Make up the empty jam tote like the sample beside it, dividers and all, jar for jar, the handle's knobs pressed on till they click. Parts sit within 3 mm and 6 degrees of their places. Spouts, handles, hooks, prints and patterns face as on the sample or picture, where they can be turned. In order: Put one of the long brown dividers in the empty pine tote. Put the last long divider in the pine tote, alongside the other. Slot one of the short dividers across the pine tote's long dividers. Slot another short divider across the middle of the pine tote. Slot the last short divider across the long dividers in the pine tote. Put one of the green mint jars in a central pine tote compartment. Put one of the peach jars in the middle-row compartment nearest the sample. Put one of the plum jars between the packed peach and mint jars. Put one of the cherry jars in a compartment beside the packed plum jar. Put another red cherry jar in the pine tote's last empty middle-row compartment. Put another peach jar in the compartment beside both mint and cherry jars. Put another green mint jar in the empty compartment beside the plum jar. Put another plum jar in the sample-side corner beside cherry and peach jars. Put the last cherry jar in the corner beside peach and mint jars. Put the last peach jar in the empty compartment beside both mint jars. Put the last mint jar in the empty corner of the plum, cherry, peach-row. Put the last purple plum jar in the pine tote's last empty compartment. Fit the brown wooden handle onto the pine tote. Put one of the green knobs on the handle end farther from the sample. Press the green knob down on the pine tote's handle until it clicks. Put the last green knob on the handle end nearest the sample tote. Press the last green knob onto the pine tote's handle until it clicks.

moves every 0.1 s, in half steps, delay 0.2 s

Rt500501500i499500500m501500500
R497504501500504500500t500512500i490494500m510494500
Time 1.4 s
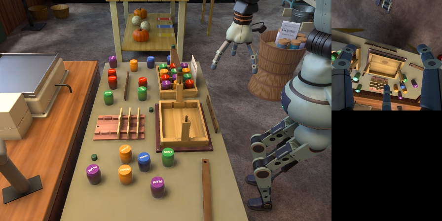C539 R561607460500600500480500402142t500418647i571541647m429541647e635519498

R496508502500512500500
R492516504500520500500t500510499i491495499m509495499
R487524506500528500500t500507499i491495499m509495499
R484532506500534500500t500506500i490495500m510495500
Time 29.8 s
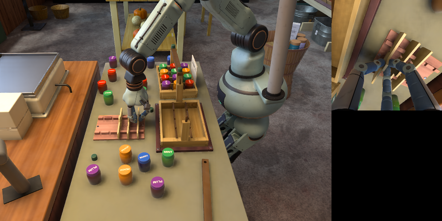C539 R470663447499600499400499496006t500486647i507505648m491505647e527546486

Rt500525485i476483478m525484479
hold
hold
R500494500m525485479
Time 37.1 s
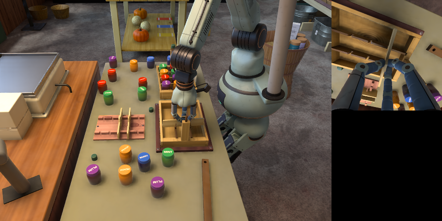C539 R516652434503600503483504402000t500489646i508502647m498505644e549530484

R502518501t498525484
R500524500t498525484
R500528500t498525484
R500528500t498525483
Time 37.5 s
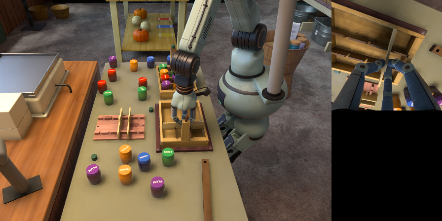C539 R516657434503600503482504402000t500489646i508502647m498505644e548531483

R500524500t498525483
R500516500t498525484
R500510500t498525484
R498506499t498525484
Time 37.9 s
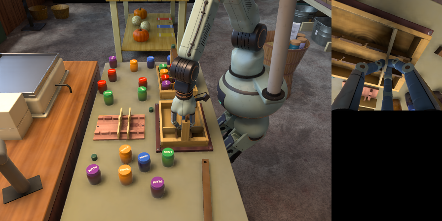C539 R516662434504600503482504402000t500489646i508502647m498505644e546534480

Rt498525483i478482480
R500500500t499525484i472486476
Rt499524484
Rt499519489i478488484m516487486
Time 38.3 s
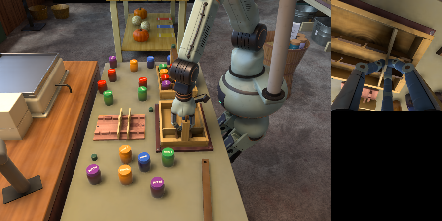C539 R516663434504600503482504402000t500489646i507502646m498505644e545535479

Rt500507497i492495496m506495496
Rt500499500i501500500m499500500
Rt500497500i503501500m498501500
Rt500496499i504502499m496502499
hold
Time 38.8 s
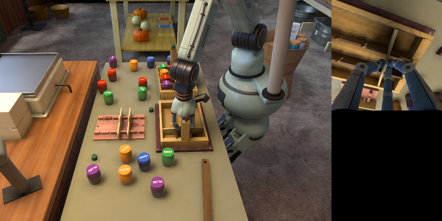C539 R516663434503600503482504402004t500487647i509504647m496507645e545535479

Rt500498500i502501500m497501500
Rt500501500i503502500m497501501
R500498500t500501501m496500502
R500488500i502502500m495500502
R497474501
